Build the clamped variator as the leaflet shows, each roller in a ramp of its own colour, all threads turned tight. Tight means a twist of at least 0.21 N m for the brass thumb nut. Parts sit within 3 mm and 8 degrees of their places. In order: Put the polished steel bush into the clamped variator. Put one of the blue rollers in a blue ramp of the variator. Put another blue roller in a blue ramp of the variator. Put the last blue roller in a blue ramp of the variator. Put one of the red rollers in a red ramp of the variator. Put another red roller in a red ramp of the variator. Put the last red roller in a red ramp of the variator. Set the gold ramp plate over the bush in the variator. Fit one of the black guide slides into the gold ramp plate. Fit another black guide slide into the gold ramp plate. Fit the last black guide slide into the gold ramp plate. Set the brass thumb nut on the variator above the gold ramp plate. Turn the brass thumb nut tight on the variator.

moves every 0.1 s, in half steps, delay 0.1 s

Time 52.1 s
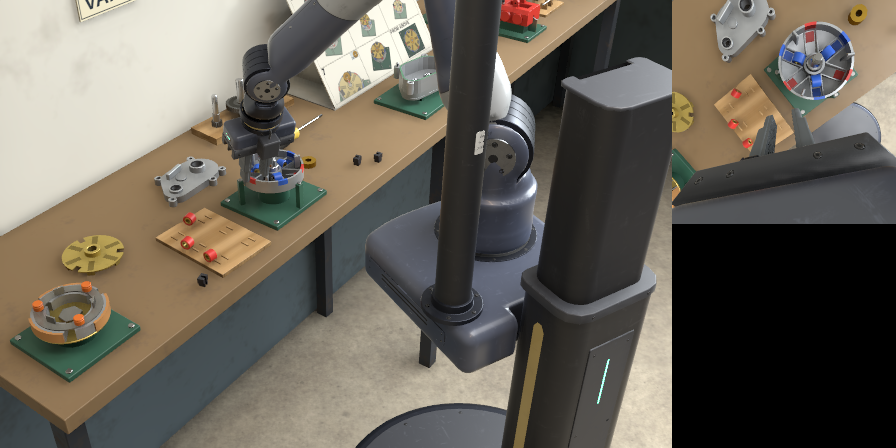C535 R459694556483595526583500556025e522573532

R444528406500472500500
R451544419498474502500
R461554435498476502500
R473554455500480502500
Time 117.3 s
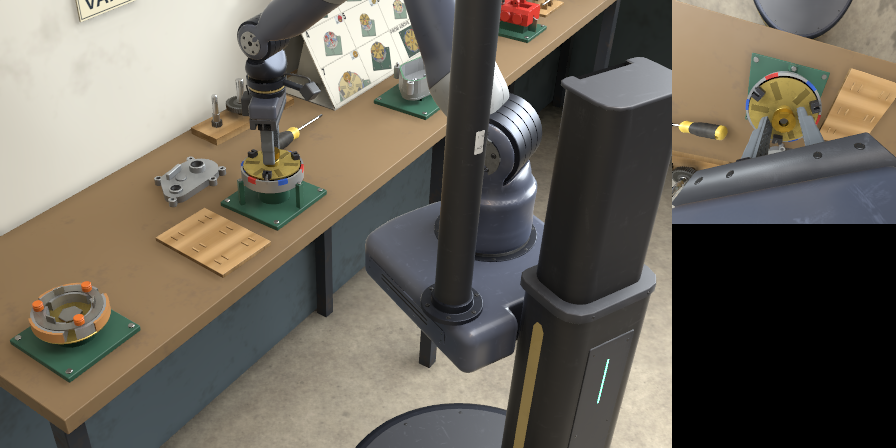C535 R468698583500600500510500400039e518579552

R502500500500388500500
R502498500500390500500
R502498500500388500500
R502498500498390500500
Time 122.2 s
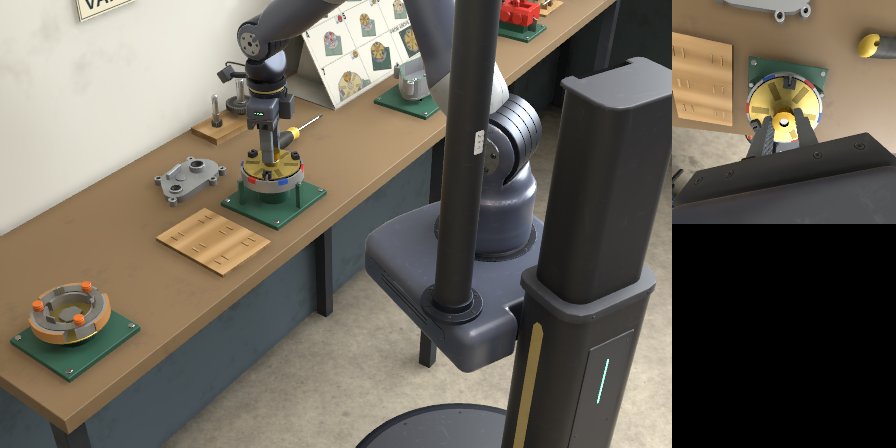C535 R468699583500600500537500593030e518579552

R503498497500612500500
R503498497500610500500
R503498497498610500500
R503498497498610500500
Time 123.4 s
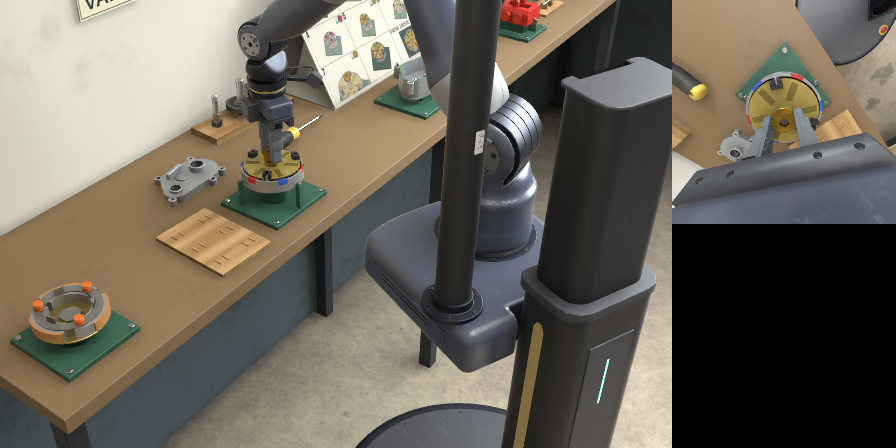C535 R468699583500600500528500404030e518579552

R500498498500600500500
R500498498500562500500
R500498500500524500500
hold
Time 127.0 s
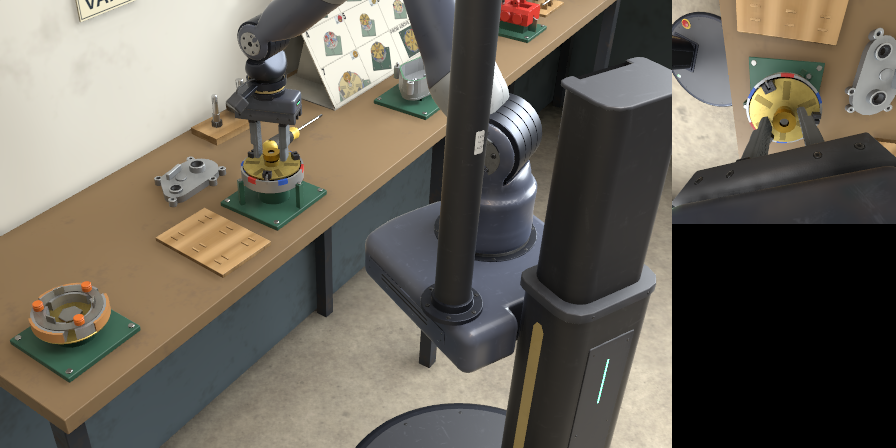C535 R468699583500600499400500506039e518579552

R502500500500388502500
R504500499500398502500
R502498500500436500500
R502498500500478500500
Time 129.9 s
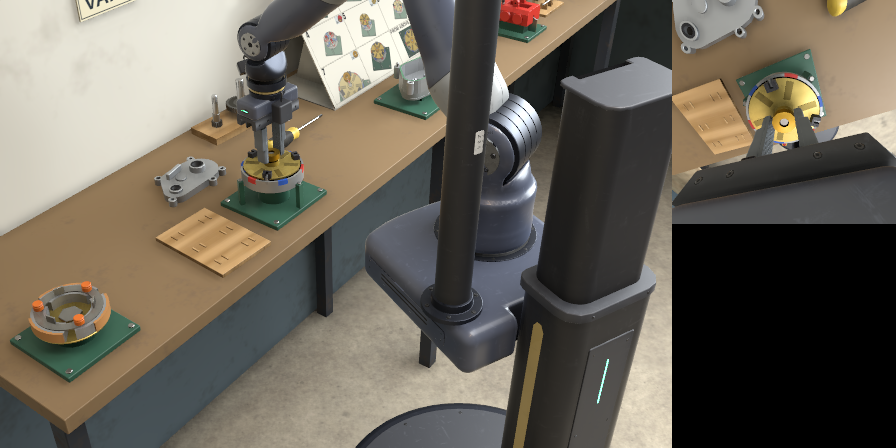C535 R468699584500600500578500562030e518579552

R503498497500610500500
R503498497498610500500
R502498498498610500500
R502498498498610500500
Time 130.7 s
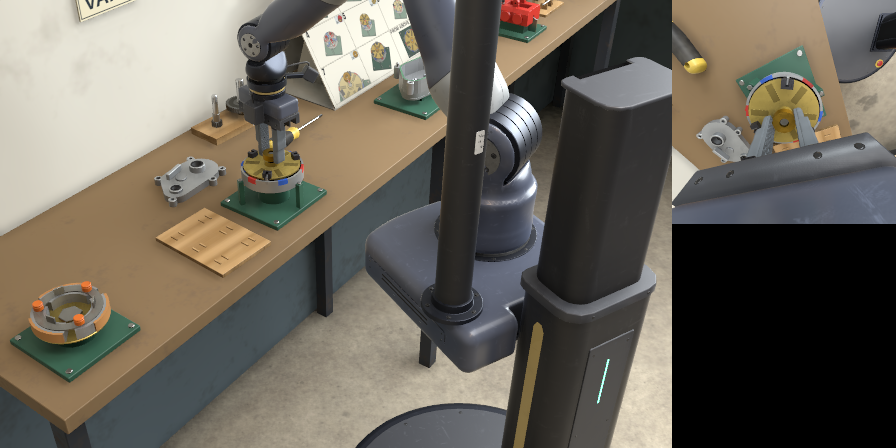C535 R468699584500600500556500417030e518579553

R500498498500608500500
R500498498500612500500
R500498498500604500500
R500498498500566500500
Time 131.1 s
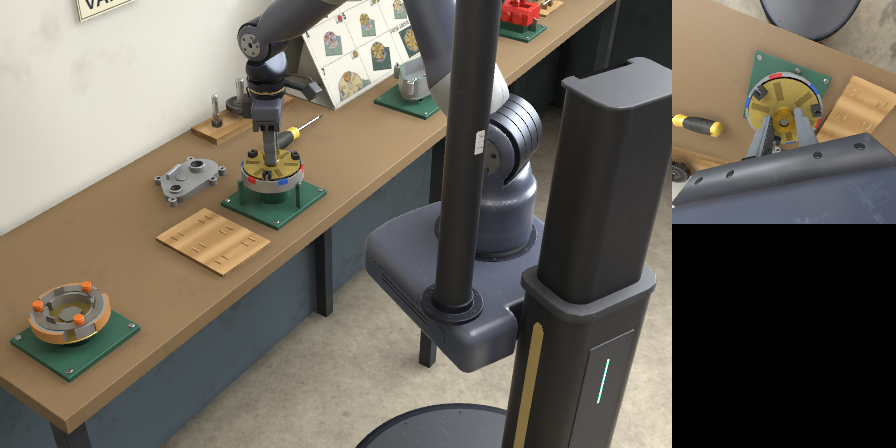C535 R468699583501600500480500402030e518579552

R500498500500524500500
hold
hold
R500498500500500502510
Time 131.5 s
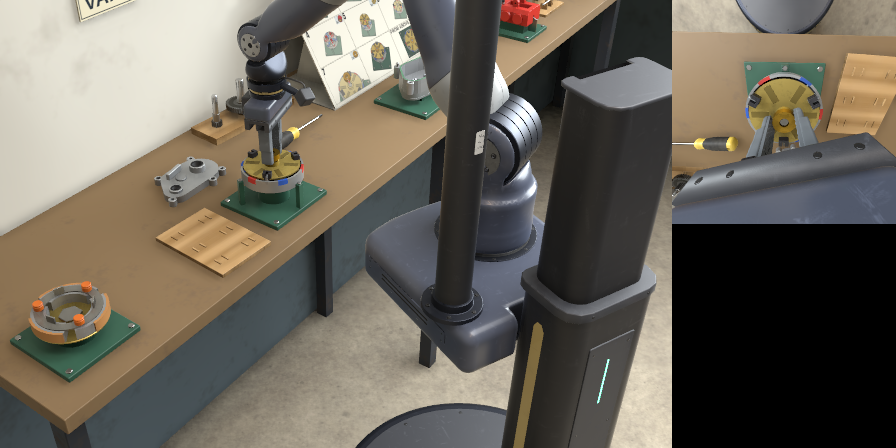C535 R468699583501600500469500405030e518579552

R500498500500500502509
R502500500500498500500
hold
R502498500500492500500
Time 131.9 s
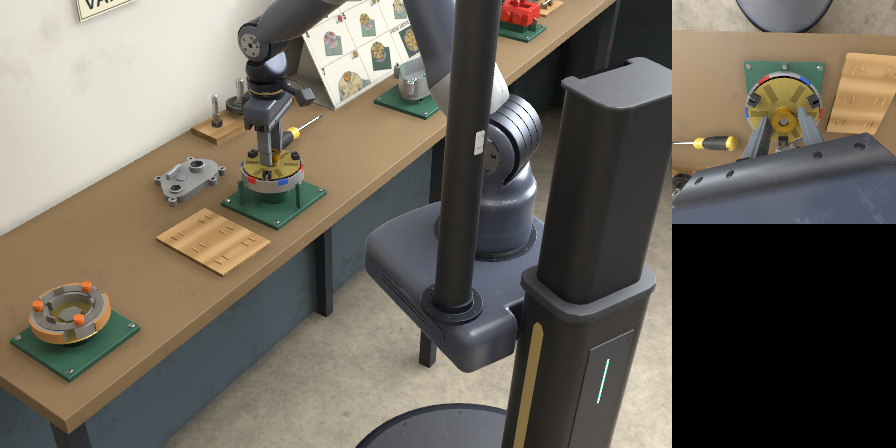C535 R468699583500600500469500405039e518579552

R502498500500454500500
R502498500500414500500
R502500500500396500500
R502500500500390500500
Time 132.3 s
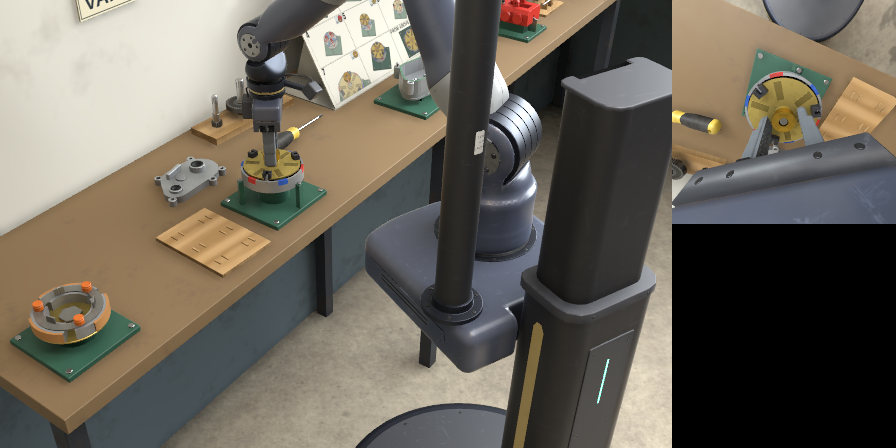C535 R468699583500600500513500401039e518579552

R502498500500392500500
R502498500500390500500
R502498500500390500500
R502500500500390500500
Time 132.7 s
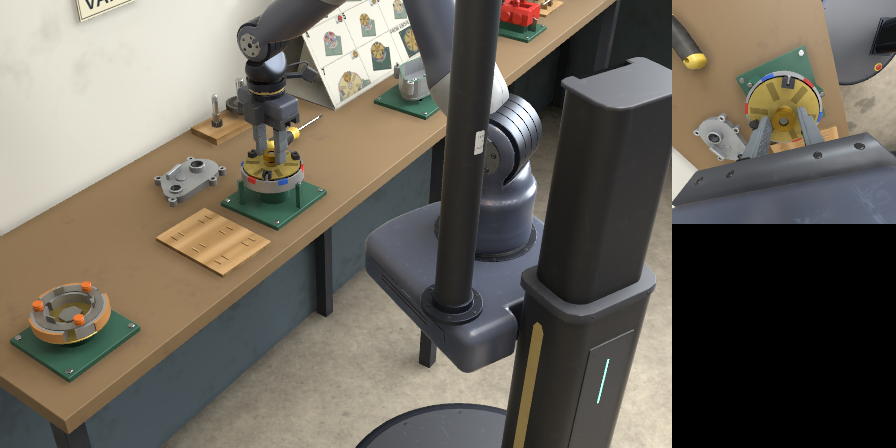C535 R468699583500600500587500450039e518579552

R502498500498390500500
R502498500498390500500
R502498502500390500500
R502500500500392500500
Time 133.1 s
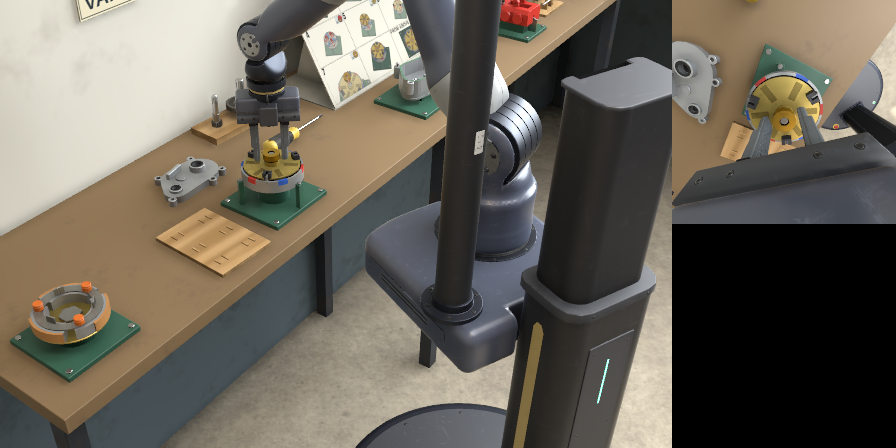C535 R468699583500600500596500529039e518579553

R502500500500390500500
R502500500500390502500
R504498499500392502500
R502498500500392500500
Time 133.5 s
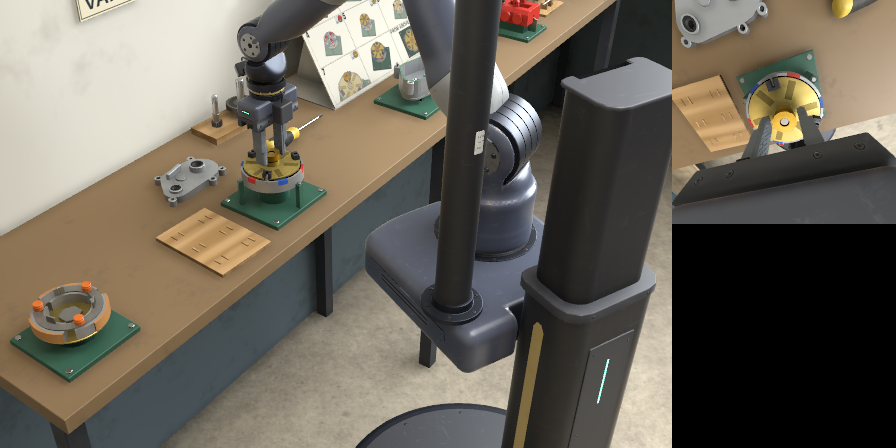C535 R468699583500600500543500590039e518579552

R502498500500390500500
R502498500500392500500
R502498502500390500500
R502500502500388500500
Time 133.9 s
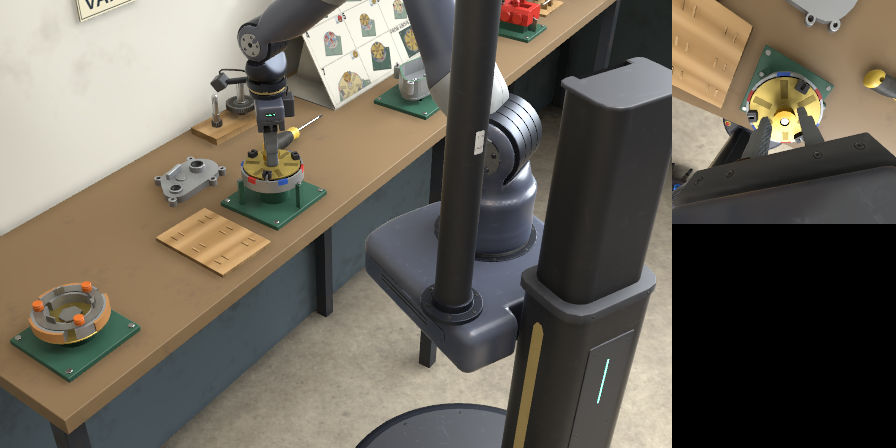C535 R468699583500600499464501593039e518579553

R502500500500388500500
R502498500500392500500
R502498500500392502500
R502500500500388502500
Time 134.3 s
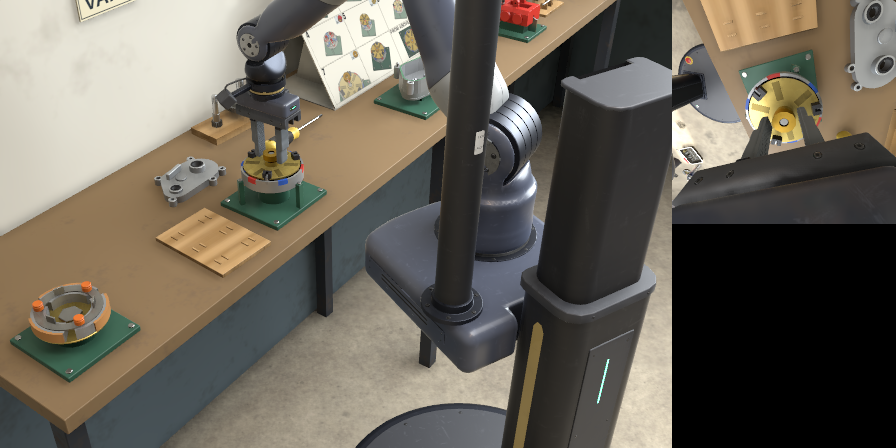C535 R468699583501600500411501546039e517579553

R502500500500390500500
R502498500500388500500
R502498500500390500500
R502498500500398500500
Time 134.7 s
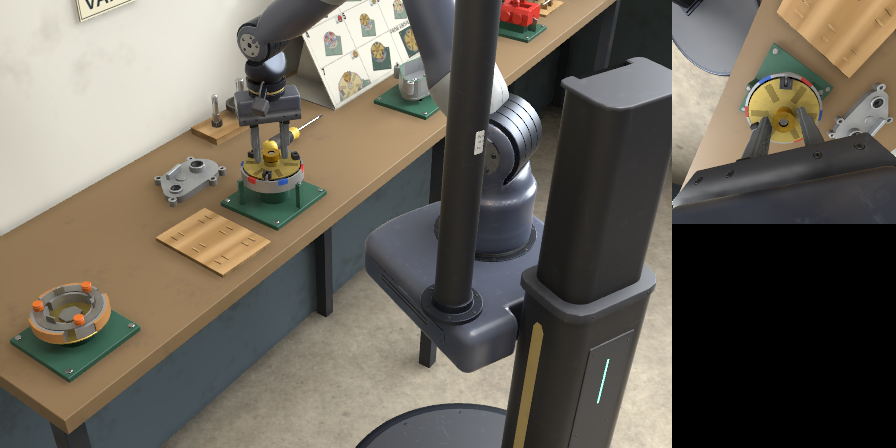C535 R468699583501600500410500456039e517579552

R502498500500436500500
R502500500500478502500
hold
R502498502500500500500
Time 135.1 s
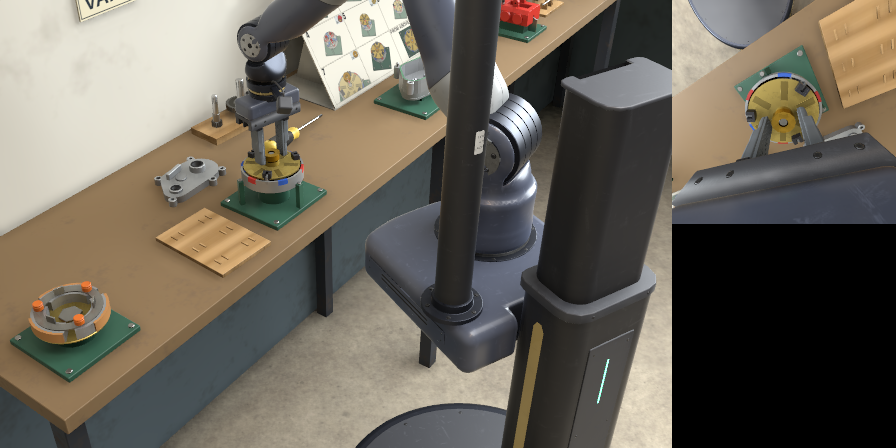C535 R468699583500600500426500433039e518579552

hold
R502498500500500500461
hold
hold
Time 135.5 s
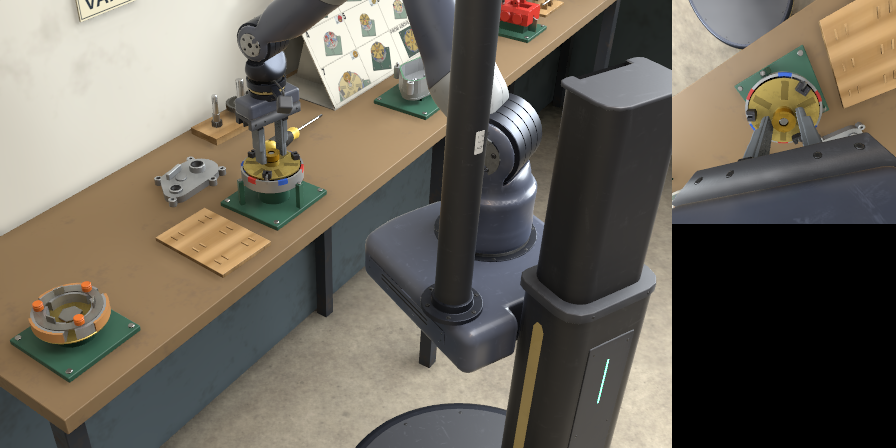C535 R468699583500600500426500432031e518579552

hold
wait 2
R502500500500546500500
R502500500500592500500
R502500500500608500500
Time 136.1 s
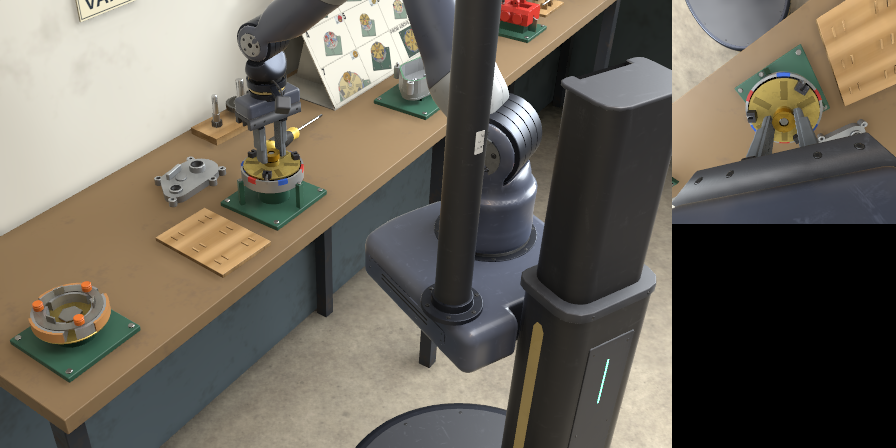C535 R468699583500600500413500452030e518579552

R502500500500610500500
R502500500500610500500
R502500500500608500500
R502500500500612500500
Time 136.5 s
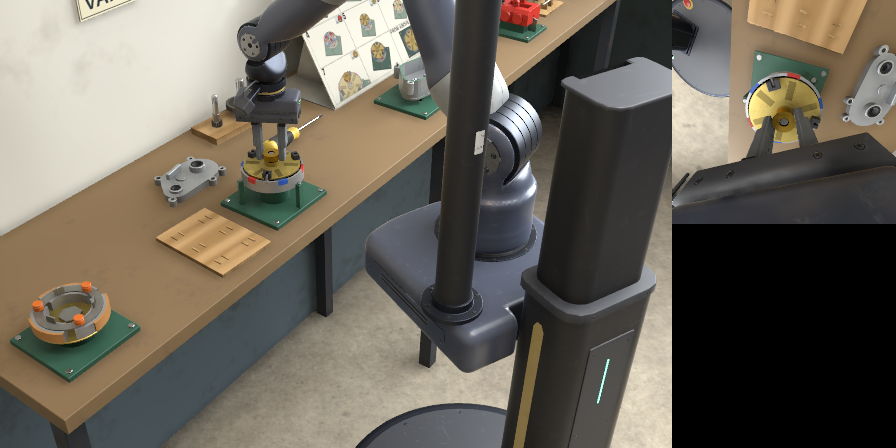C535 R468699583500600500405500531030e518579553

R502500500500610500500
R502500500500612500500
R502500500500610500500
R502500500500608500500
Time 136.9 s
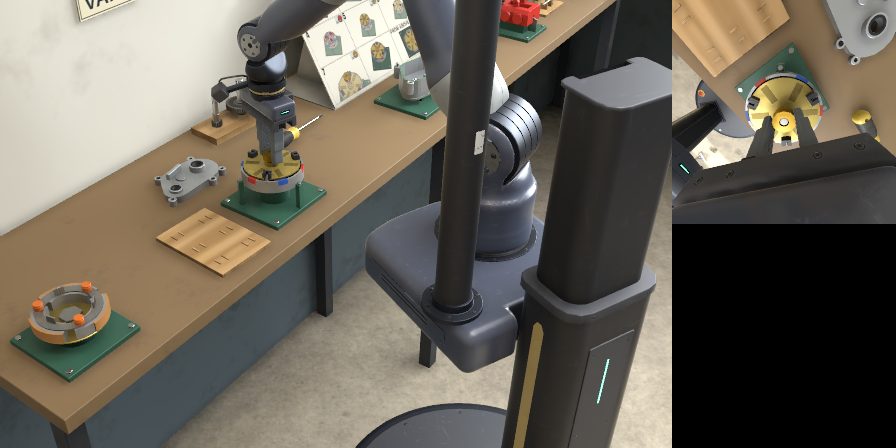C535 R468699583500600500459500591030e518579553

R502500500500608500500
R502500500500612500500
R502500500500608500500
R502500500500610500500
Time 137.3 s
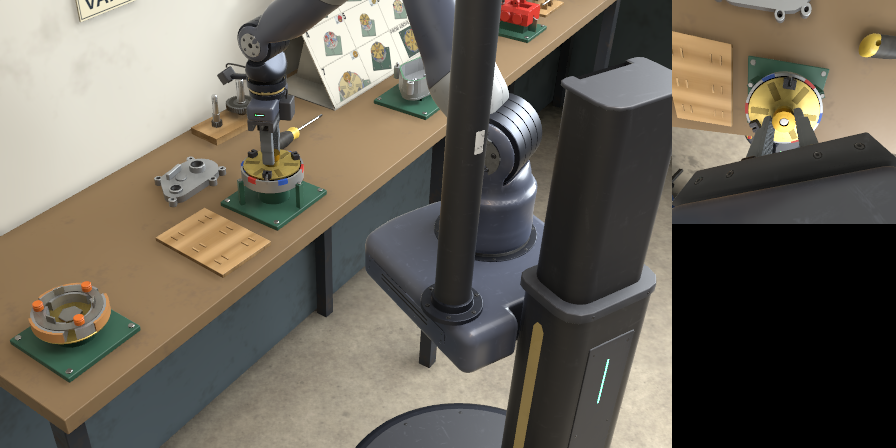C535 R468699583500600500538500592030e518579553

R502500500500608500500
R502500500500612500500
R502500498500608500500
R502500498500610500500
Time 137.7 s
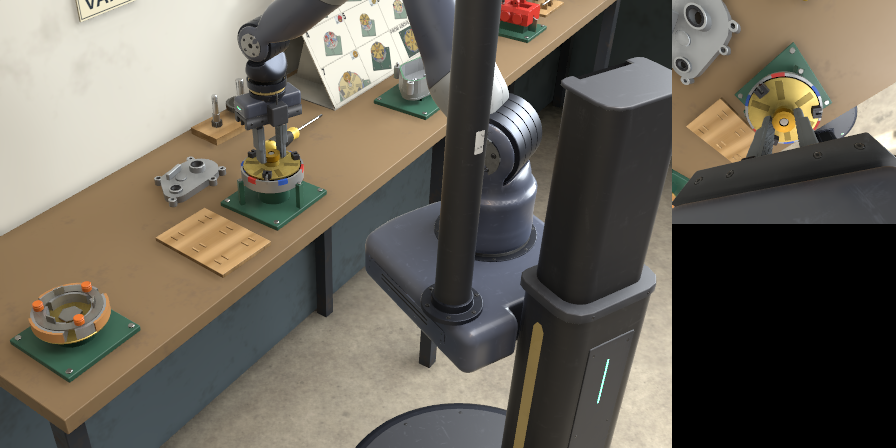C535 R468699583500600500593500536030e517579553

R502500498500610500500
R502500498500612500500
R502500500500608500500
R502500500498612500500
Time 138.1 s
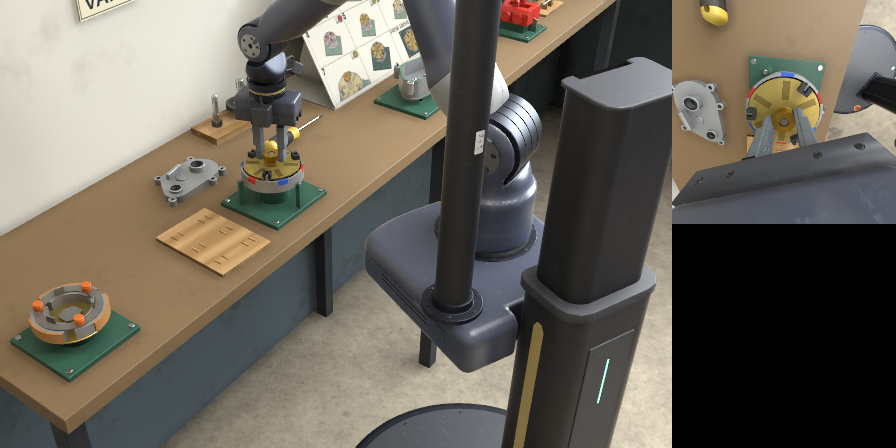C535 R468700583500600500590500456030e517579553

R502500498498610500500
R502500498500610500500
R502500498500610500500
R502500498500610500500
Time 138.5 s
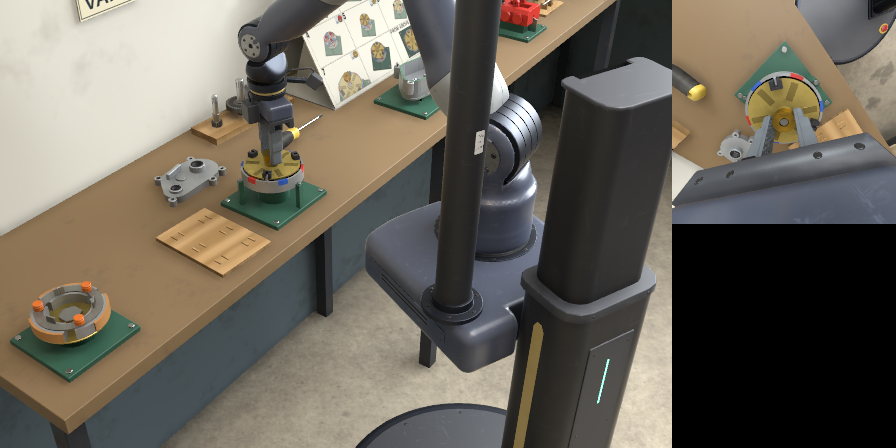C535 R468700583500600500538500408030e517579553

R502500500500604500500
R502500500500564500500
hold
R502500500500504500500
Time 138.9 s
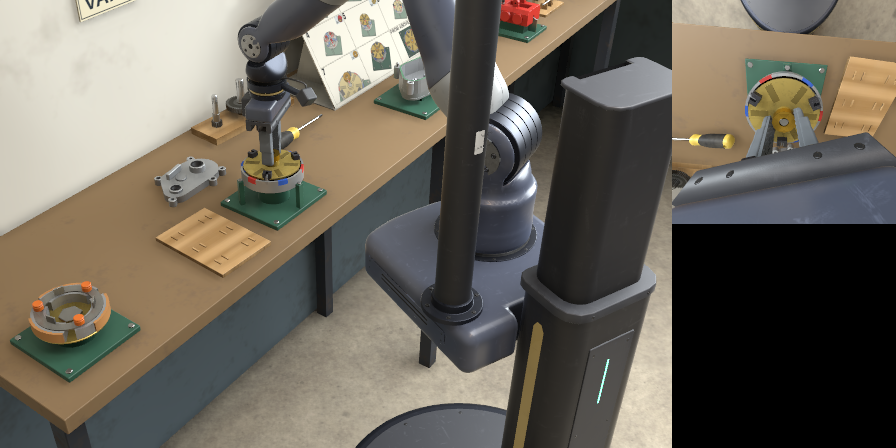C535 R468700583500600500470500404030e517579553

hold
hold
R502500500500500500510
R502500500500500500509
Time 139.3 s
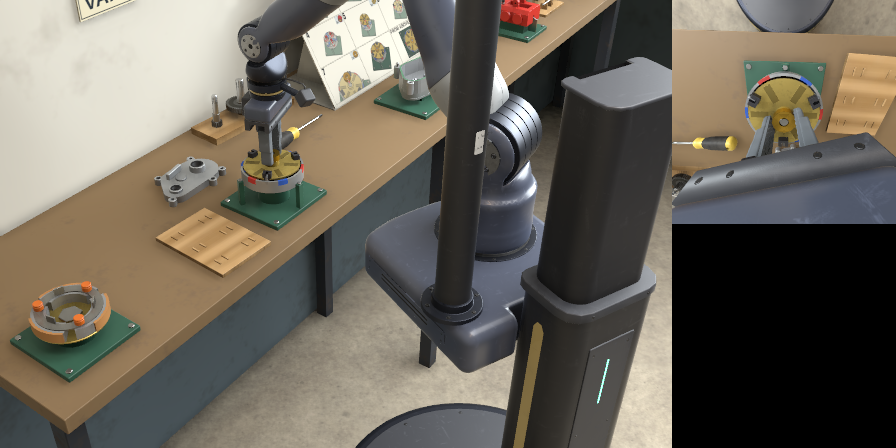C535 R468700583500600500470500405035e517579553

hold
R502498500
R502498500500492500500
R502498500500454500500
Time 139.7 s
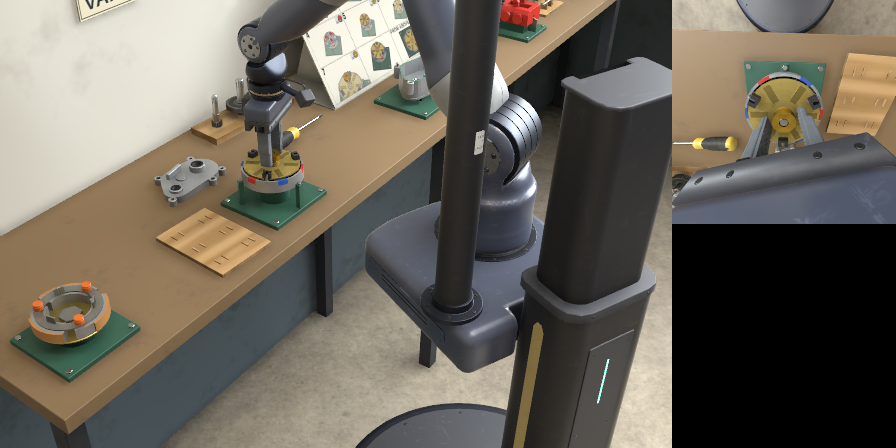C535 R468700583500600500472500404039e517579553

R502498500500414500500
R502498500500394500500
R502498500500392500500
R502498500498390500500
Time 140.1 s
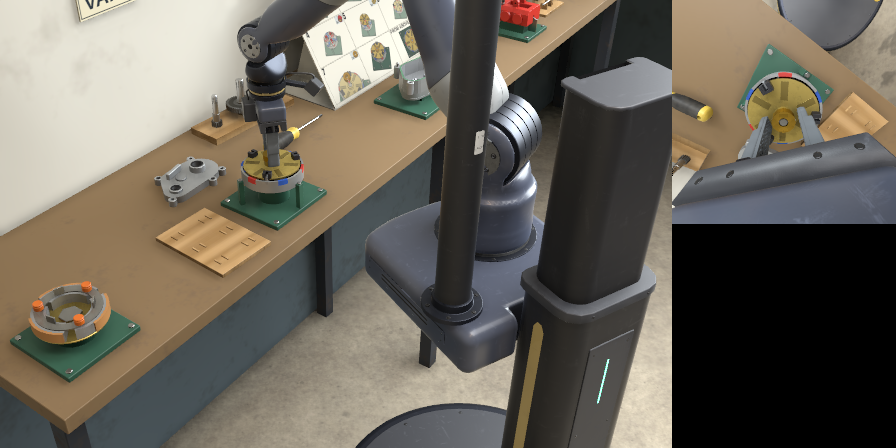C535 R468700583500600500542500409039e517579552

R502500500498390500500
R502500500500390500500
R502500500500390502500
R502498500500388502500
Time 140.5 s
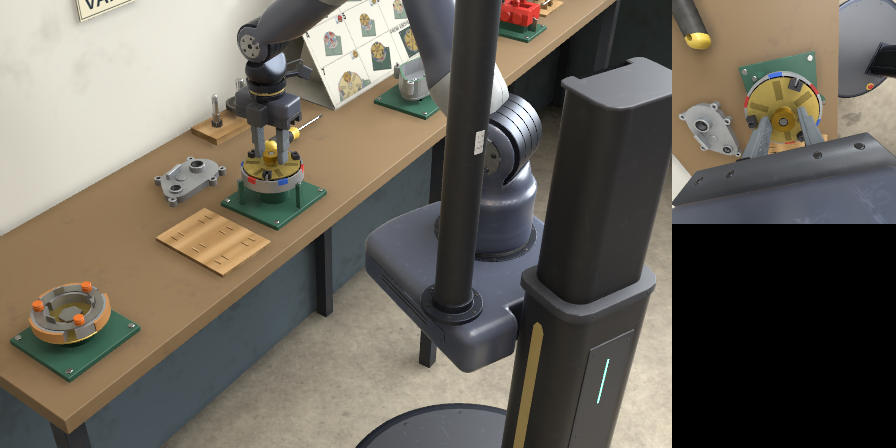C535 R468700583501600500591499459039e517579553

R502498502500390500500
R502498500500392500500
R502500500500388500500
R502498500500388500500
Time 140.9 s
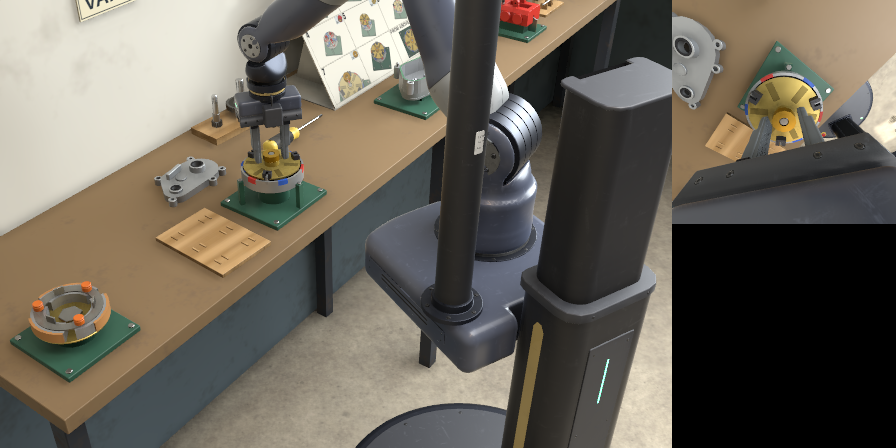C535 R468700583500600500587500549039e517579553

R502498500500390500500
R502498500500390500500
R502500500500390500500
R502500500500392500500
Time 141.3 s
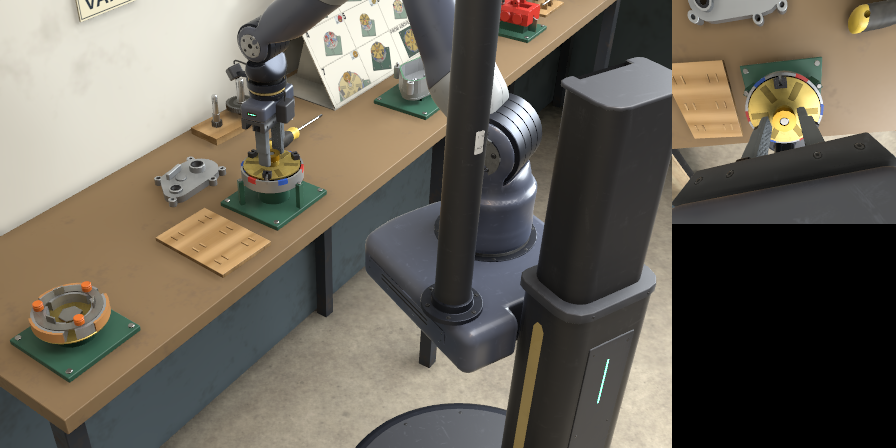C535 R468700583500600500524500597039e517579553

R502500502500390500500
R502498502500392500500
R502498500500390500500
R502498500500392502500
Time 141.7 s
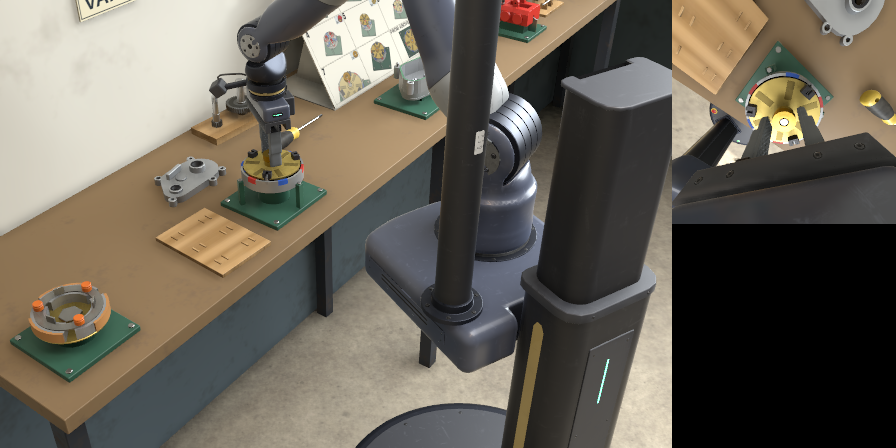C535 R468700583501600500454500589039e517579553

R502500500500390502500
R502498500500388500500
R502498500500392500500
R502498500500392500500
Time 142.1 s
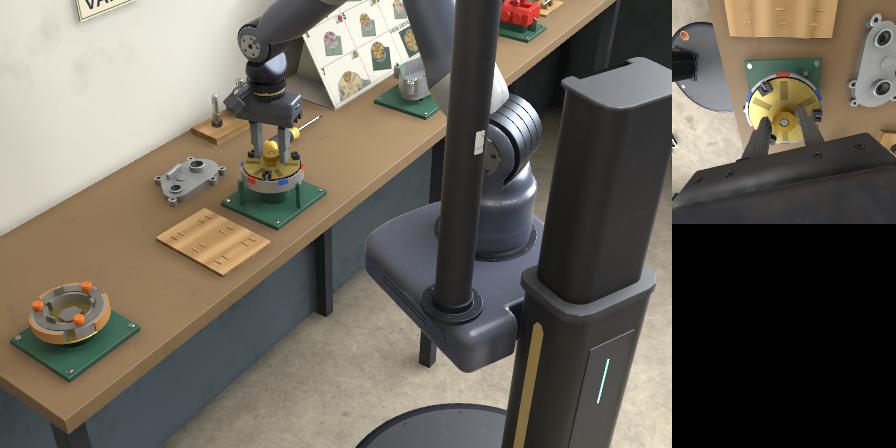C535 R468700583500600500401500516039e517579553

R502500500500392500500
R502500500500390500500
R502498500500396500500
R502498500500436500500
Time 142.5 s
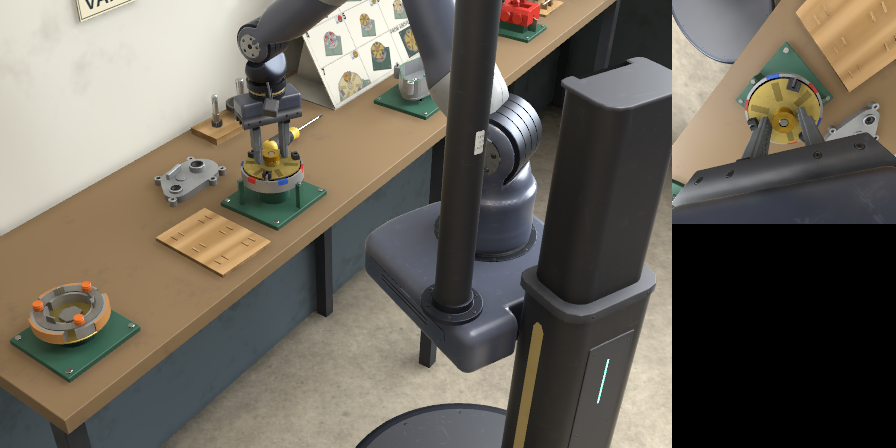C535 R468700583501600500419500441039e517579553

hold
hold
R502500500500500502500
R502498500500500502461
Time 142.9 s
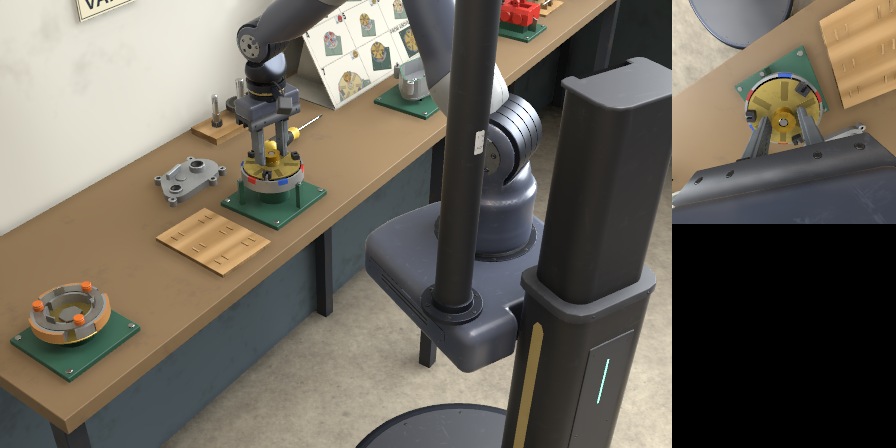C535 R468700583501600500426500433039e517579553

R502498502500500500500
hold
hold
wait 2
R502500500500544500500
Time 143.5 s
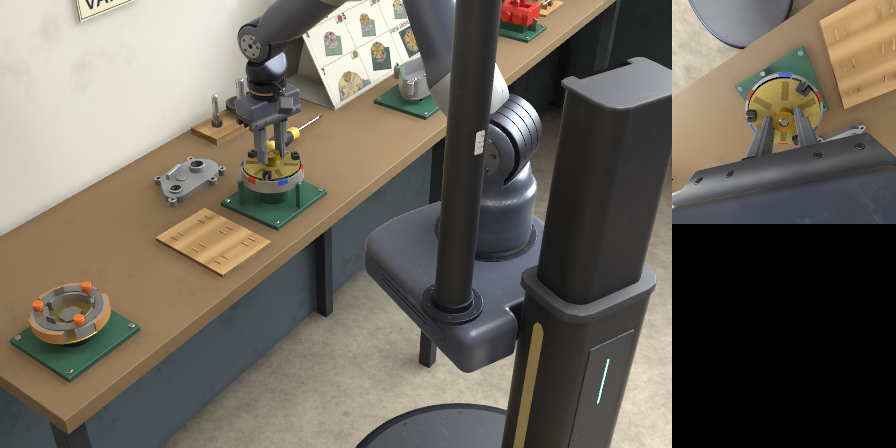C535 R468700583500600500426500432030e517579553

R502500500500590500500
R502500500500606500500
R502500500500606500500
R502500500500606500500
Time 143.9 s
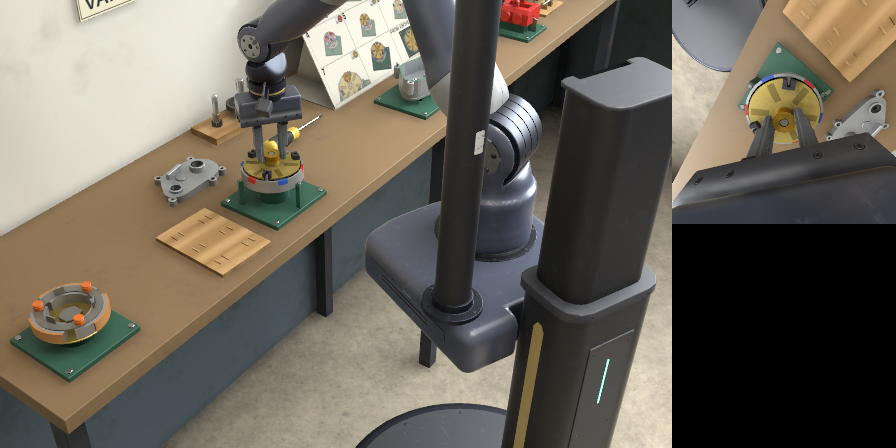C535 R468700583500600500401500488030e517579553

R502500500500608500500
R502500500500608500500
R502500500500608500500
R502500500500608500500
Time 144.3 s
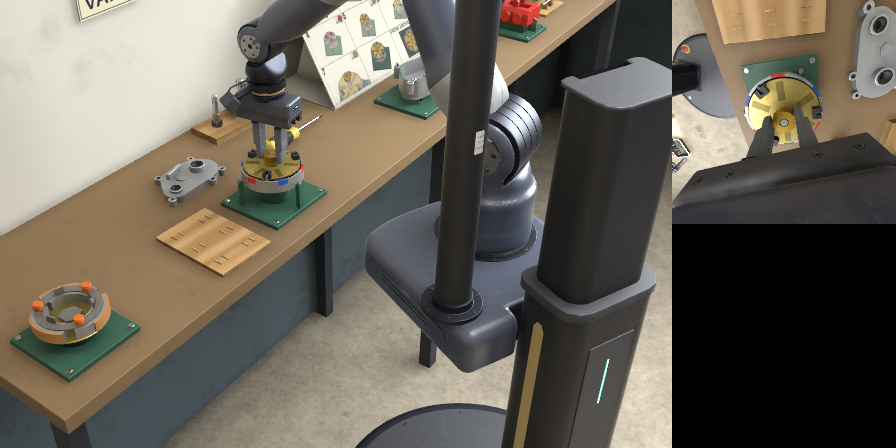C535 R468700583500600500423500563030e517579553

R502500500500606500500
R502500500500606500500
R504500499500608500500
R504500499500608500500
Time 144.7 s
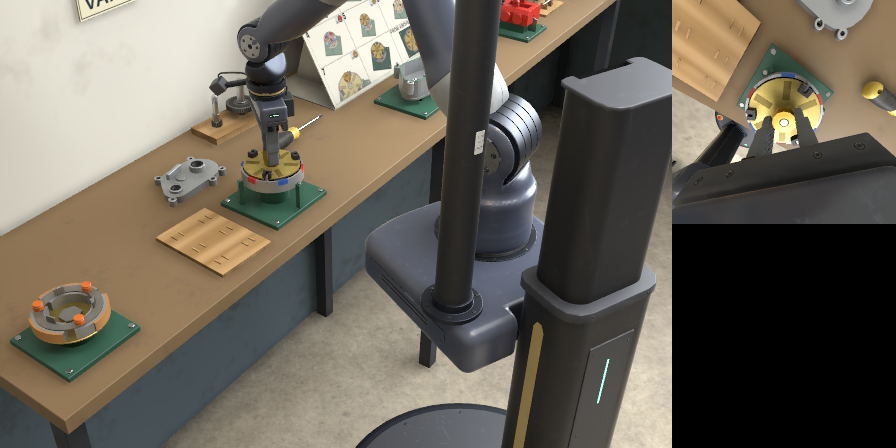C535 R468700583500600500491500600030e517579553

R504500499500608500500
R504500499500608500500
R504500499500608500500
R503500497500606500500
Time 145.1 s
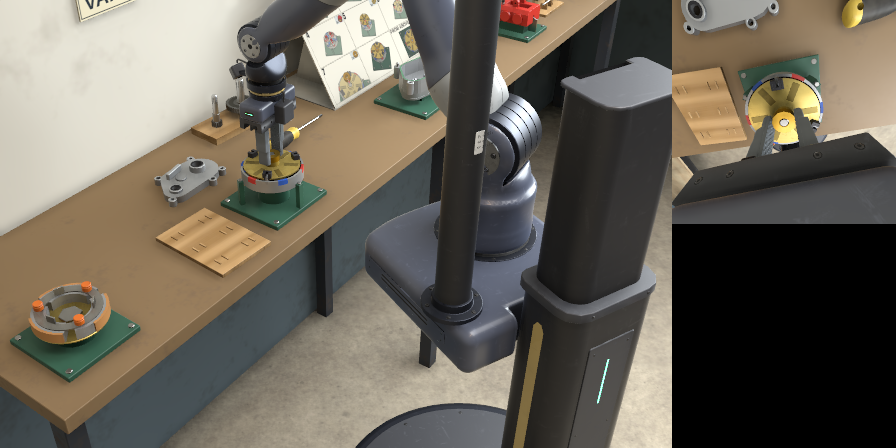C535 R468700584500600500559500581030e517579553

R503500497500606500500
R502500498500608500500
R502500498500608500500
R502500498500606500500
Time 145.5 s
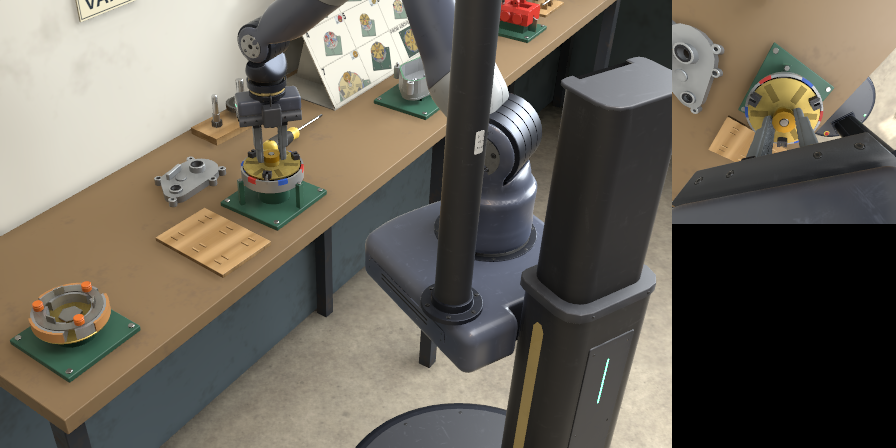C535 R468700584500600500600500504030e517579553

R502500498500600500500
R502500498500576500500
R502500498500552500500
R502500498500540500500
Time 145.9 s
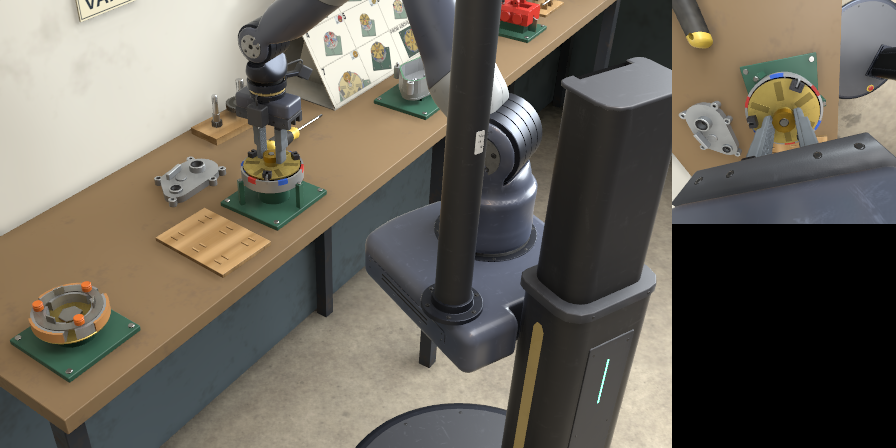C535 R468700584500600500583500444030e517579553

R502500498498536500500
R502500498498536500500
R502500498500536500500
R502500498500534500500
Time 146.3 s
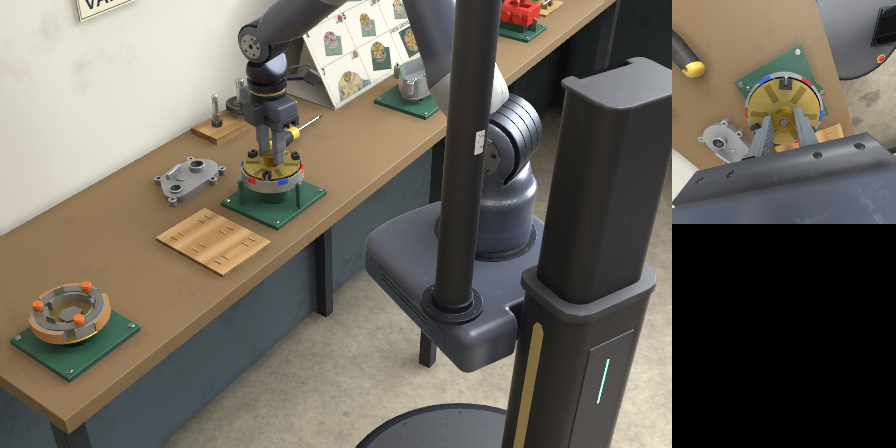C535 R468700584500600500564500423030e517579553

R502500498500536500500
R502500498500536500500
R502498500500498500500
hold
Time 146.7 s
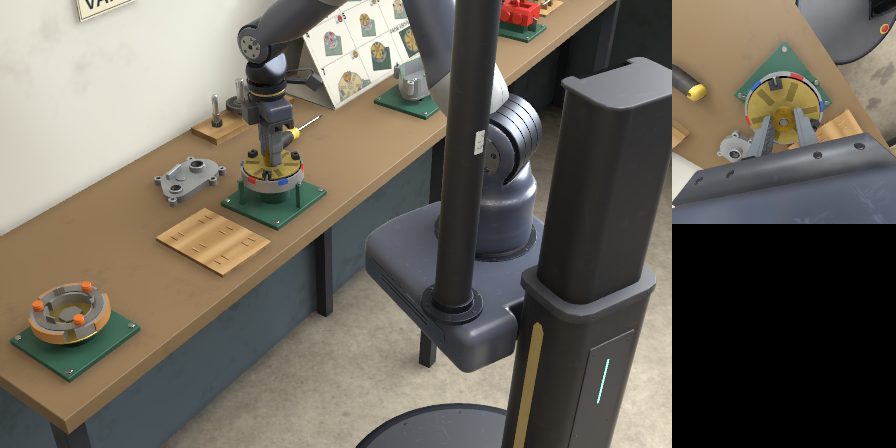C535 R468700583500600500545500411031e517579553

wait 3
R502498500500500500500
R502498500500502500500
hold
hold
R502498500500504500500
hold
hold
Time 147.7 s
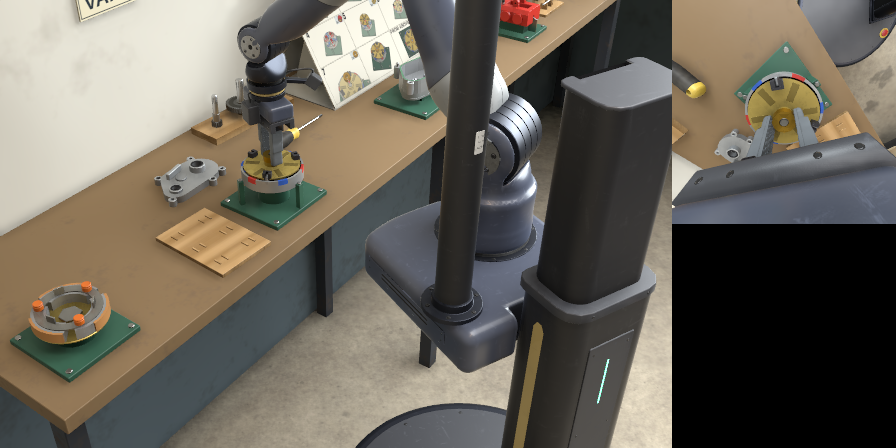C535 R468700583500600500550500414030e517579553

hold
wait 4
R502498500500518500500
R502498500500534502500
R504498501500540502500
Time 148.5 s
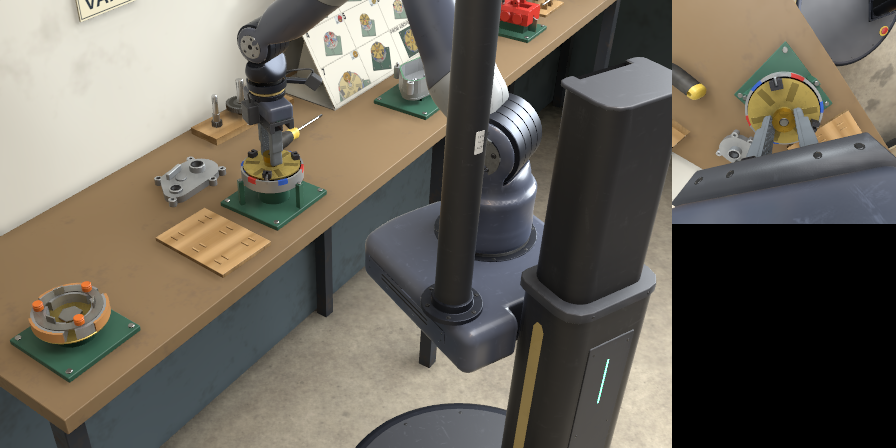C535 R468700583501600500543500410031e517579553

R504498501500538500500
R502498500500528500500
R502498500500518500500
R502498500500514500500
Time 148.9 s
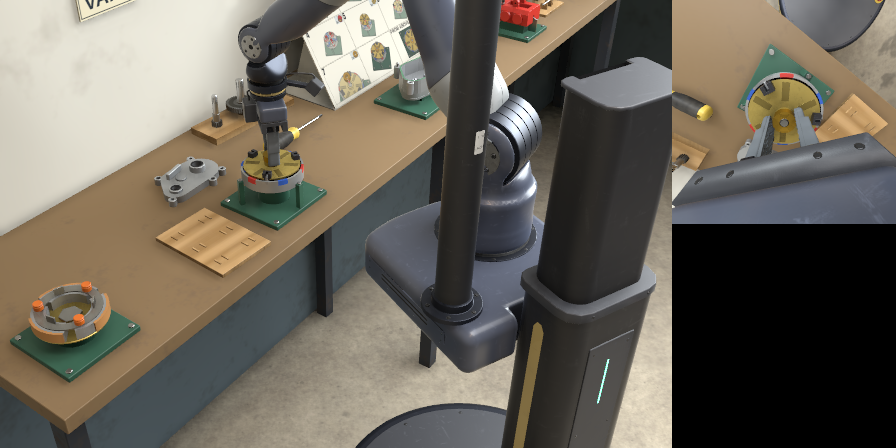C535 R468700583500600500521500402031e517579553

R502498500500514500500
R502498500500512500500
R502498500500514500500
R502498500500522500500
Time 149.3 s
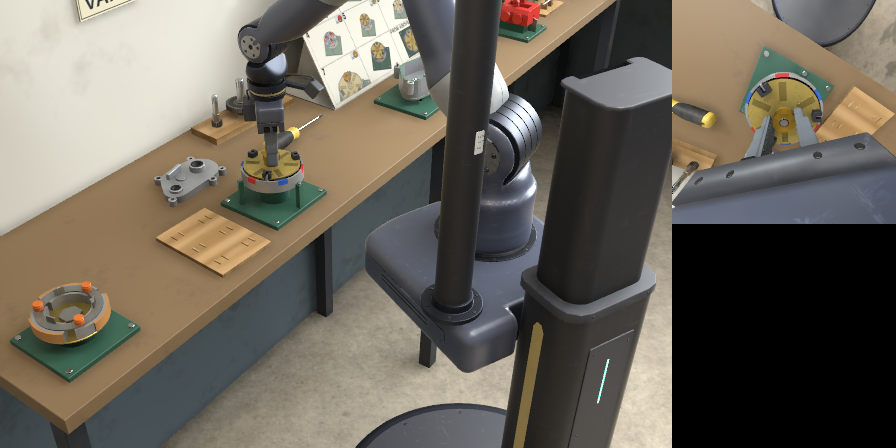C535 R468700583500600500512500401031e517579553

R502498500500532502500
R502498500500536502500
R502498502500540500500
R502498502500540500500
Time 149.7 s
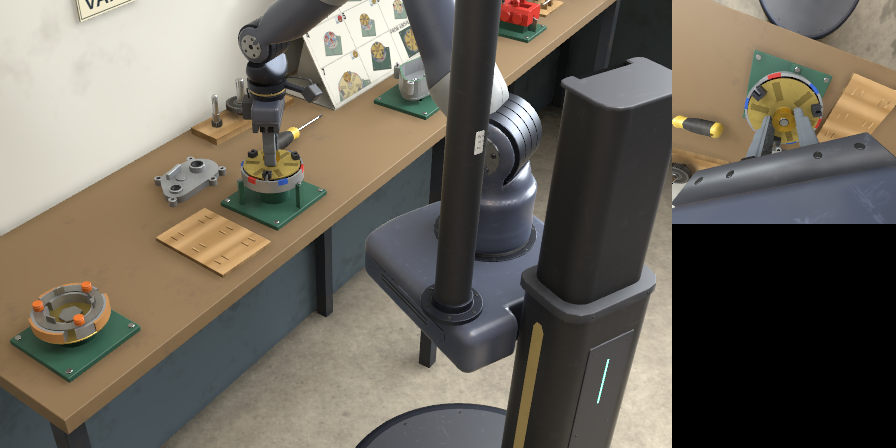C535 R468700583500600500489500401031e517579553

R502498500500536500500
R502498502500522500500
R502498502500508500500
hold
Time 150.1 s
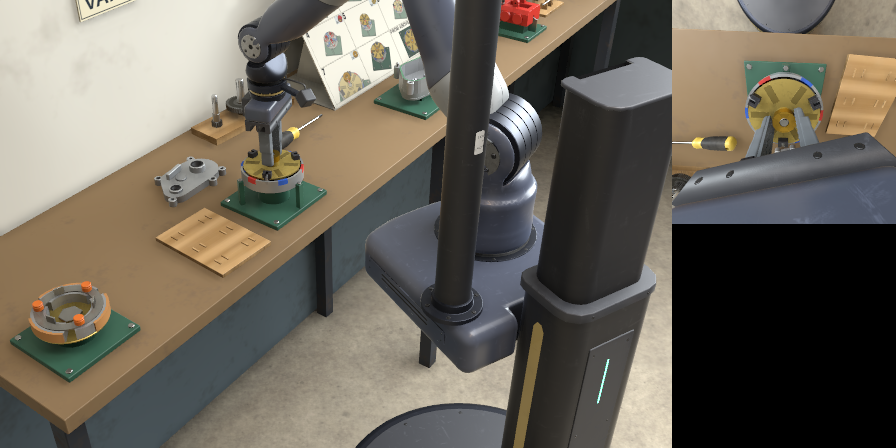C535 R468700583500600500470500405031e517579553

hold
R502498502500500500510
R502498502500500500508
hold
